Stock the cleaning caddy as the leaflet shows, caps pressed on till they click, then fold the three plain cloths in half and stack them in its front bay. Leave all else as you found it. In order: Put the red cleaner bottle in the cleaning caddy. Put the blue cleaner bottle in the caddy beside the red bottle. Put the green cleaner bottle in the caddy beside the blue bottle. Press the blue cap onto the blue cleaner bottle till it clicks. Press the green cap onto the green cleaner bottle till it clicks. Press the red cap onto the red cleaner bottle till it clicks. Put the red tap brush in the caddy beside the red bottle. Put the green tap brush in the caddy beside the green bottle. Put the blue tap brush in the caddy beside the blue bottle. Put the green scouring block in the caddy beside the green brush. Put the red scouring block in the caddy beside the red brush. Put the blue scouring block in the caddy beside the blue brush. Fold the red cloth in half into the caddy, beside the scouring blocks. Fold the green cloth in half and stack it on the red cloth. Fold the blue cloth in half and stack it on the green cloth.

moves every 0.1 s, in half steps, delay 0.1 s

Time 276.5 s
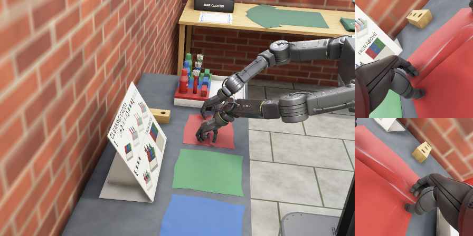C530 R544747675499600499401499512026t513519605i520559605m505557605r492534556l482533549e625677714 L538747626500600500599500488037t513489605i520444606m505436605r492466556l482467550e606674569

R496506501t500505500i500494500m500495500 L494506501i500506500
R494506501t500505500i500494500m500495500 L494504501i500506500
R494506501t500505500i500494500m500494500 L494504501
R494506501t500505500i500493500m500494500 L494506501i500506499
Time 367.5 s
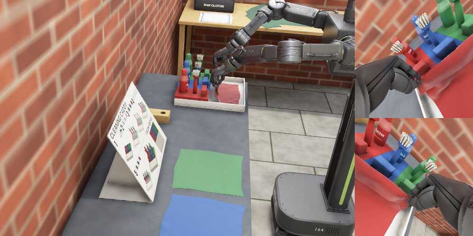C530 R559722768495600501401495512000t514531604i519544605m506541606r492536547l482536543e637652814 L552722713495600501599506488000t513468603i520458605m504461604r492464547l482465543e618652650

hold
hold
hold
hold
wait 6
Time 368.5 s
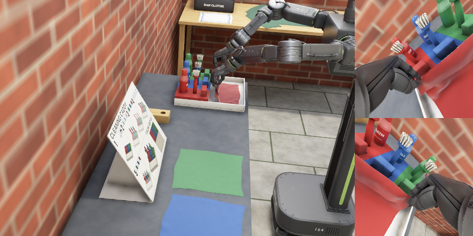C530 R559722768495600501401495512000t514531604i519544605m506541606r492536547l482536543e637652814 L552722713495600501599506488000t513468603i520458605m504461604r492464547l482465543e618652650

R511500498499500496500 L508500500499500496500
R519502496500500492500 L517502497500500492500
R531504496499500487500 L529504496499500487500
R538506494497500483500 L538506494497500483500
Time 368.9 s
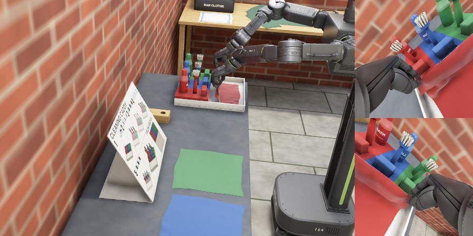C530 R561723768497600500401497512000t514531604i519544605m506541606r492536547l482536543e637652814 L553723713497600500599503488000t513468603i520458605m504461604r492464547l482465543e618652650

R544508495498500481500e502494502 L544508495496500481500
R546508493496500479500e502494502 L546508495496500479500
R546512493496502479500e500496500 L546510495497500477500
R546514493497502477500 L546512493497500477500
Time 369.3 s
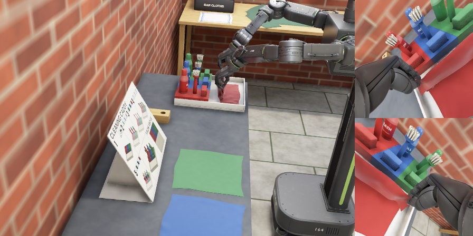C530 R567724767507600499401507512000t514531604i519544605m506541606r492536547l482536543e638651815 L560724712507600499599493488000t513468603i520458605m504461604r492464547l482465543e618651649

R544516493497500477500 L546516493497500477500
R544518493497500477500 L544518495497500477500e500502502
R542522495497500477500 L544522495497500477500e500504502
R542524495497500477500 L542524495497500477500e499504504
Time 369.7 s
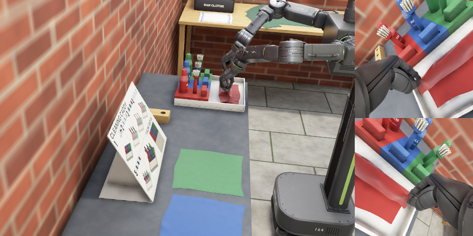C530 R575727766519598497403519513000t514531604i519544605m506541606r492536547l482536543e638651816 L567727711519598497597481488000t513468603i520458605m504461604r492464547l482465543e619652648

R538522496498500479500 L540524496498500479500
R536520495498500481500 L536522495498500481500
R529516496499500485500 L529516496497500485500
R523514497499500487500 L521512496499500487500
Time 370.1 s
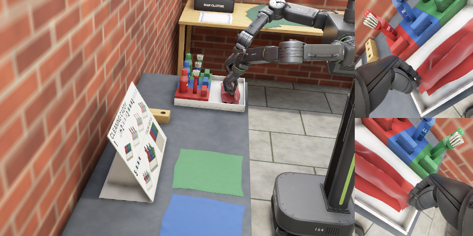C530 R580730765530595496405530512000t514531604i519543605m506541606r492536547l482536543e638653816 L573731710530595496595470488000t513468603i520458605m504461604r492464547l482465543e619652648

L515506499
hold
L504500499
hold
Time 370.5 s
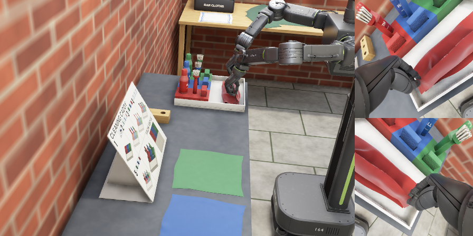C530 R583732765534594496407534512000t514531604i519543605m506541606r492536547l482536543e638654816 L576732710534594496593466489000t513467603i520458605m504461604r492464547l482465543e619653648

hold
hold
hold
hold
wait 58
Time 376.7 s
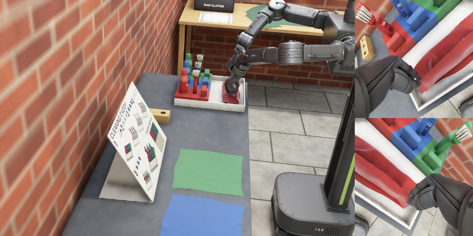C530 R583732765534594496407534512000t514531604i519543605m506541606r492536547l482536543e638654816 L575732710534594496593466489000t513467603i520458605m504461604r492464547l482465543e619653648

hold
hold
R502484500501500504500 L502486500499500504500
R502470500500500510500 L502470500500500510500
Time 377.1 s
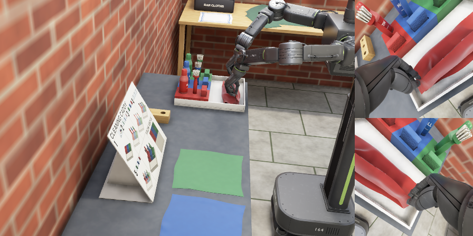C530 R583732765534594496407534512000t514531604i519543605m506541606r492536547l482536543e638654816 L575732710534594496593466489000t513467603i520458605m504461604r492464547l482465543e619653648

R500448500503500517500e512468513 L500448500503500517500
R502434500502498521500e515458515 L500434500503500523500
R500424500503498525500 L500424500503500525500
R500420500502498527500 L500422500502500527500
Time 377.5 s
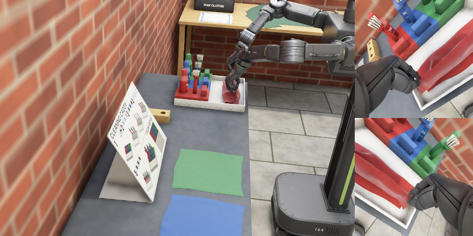C530 R582726765527596496405527512000t514531604i519543605m506541606r492536547l482536543e640650818 L575726710527596497595473488000t513468603i520458605m504461604r492464547l482465543e620650646

R502420502502500527500 L502420500502500527500
R504420501503500525500 L504418501504500528500e517460479
R508420500505500526500 L508418500505500526500e519460477
R513420499505500526500 L512420501503500525500e519460477
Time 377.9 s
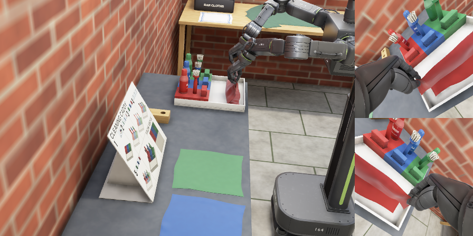C530 R581714765513599498402513512000t514531604i519543605m506541606r492536547l482536543e643643821 L574714710513599498598487488000t513468603i520458605m504461604r492464547l482465543e622643642

R517420497505500526500 L516420499503500525500e519466479
R521420498503500525500i497484493 L521420498503500525500e521466478
R523422499503500525500 L523422497503502525500e523466476
R525422499503500525500 L525422497503502525500
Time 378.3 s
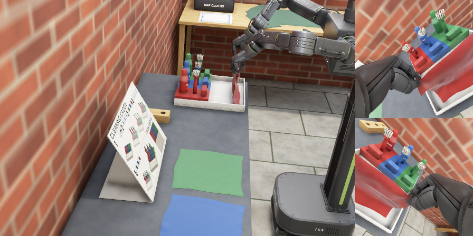C530 R583701765499600500401499512000t514531604i519543606m506541606r492536547l482536543e647637824 L576701710499600500599501488000t513468603i520458605m504461604r492464547l482465543e626637638

R528422496503500523500 L527424498503500523500
R528424496503500523500t502530485m497485490 L527424498503500523500
R526428495504500521500e525468509 L525428497504500521500
R523434497502500519500e523470507 L523434497502500519500
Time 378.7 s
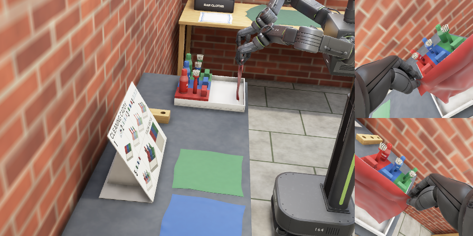C530 R586689765485599502402485512000t514531604i520543606m506541606r492536547l482536543e652633827 L579689710485599502598515488000t513468603i520458605m504461604r492464547l482465543e630632634

R521446498503500517500e520470502 L519448496503500517500
R517460497501500513500e516474501 L517460497501500513500
R511476498e509482498 L511476498
L506486499
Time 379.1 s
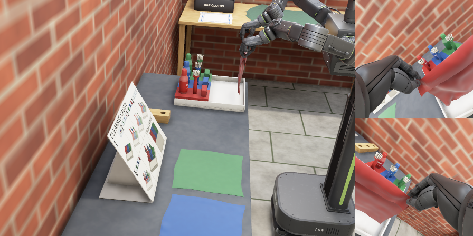C530 R589680765476597503404476512000t514531604i520543606m506541606r492536547l482536543e655628828 L582680709476597503596524488000t513468603i520458605m504461604r492464547l482465543e632629632

hold
hold
hold
hold
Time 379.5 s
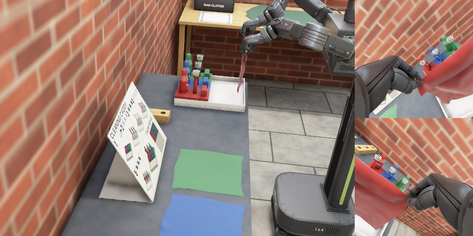C530 R589679764475597503404474512000t514531604i520543606m506541606r492536547l482536543e656627828 L582679709475597503596526488000t513468603i520458605m504461603r492464547l482465543e633629632

hold
hold
B500501500
B500507500
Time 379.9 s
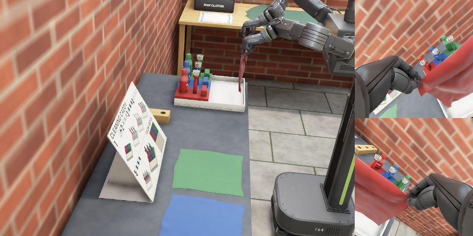C530 R589679764475597503404474512000t514531604i520543606m506541606r492536547l482536543e656627828 L582679709475597503596526488000t513468603i520458605m504461603r492464547l482465543e633629632

B500517500
B500527500
R501498488502500500500 B500536500
B500545500
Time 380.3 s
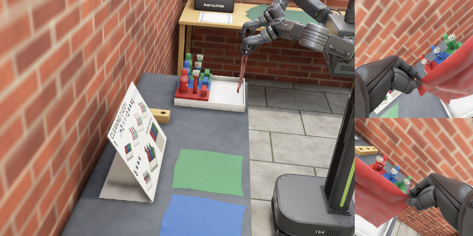C530 R589679760475597502404474512000t514531604i520543606m506541606r492536547l482536543e655627822 L582679705475597503596525488000t513468603i520458605m504461603r492464547l482465543e632629625

B500552500
R502498498 B500558500
B500563500
B500566499
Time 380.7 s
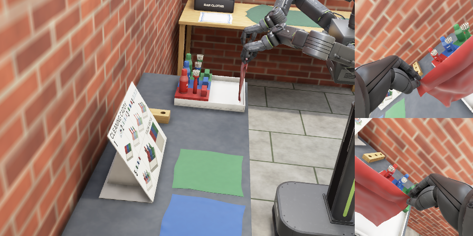C530 R586679738474597503404474512000t514531604i520543606m506541606r492536547l482536543e653627801 L579679683475597503596525488000t513468603i520458605m504461603r492464547l482465543e630629605

B501567500
B501568500
B500566500
B500563500
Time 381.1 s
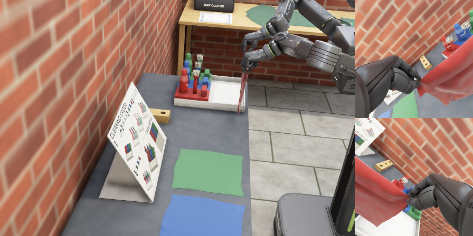C530 R583679710474597503404474512000t514531604i520543606m506541606r492536547l482536543e649627773 L576679655475597503596526488000t513468603i520458605m504461603r492464547l482465543e626629577

B500558500
B500552500
B500545500
B500536500
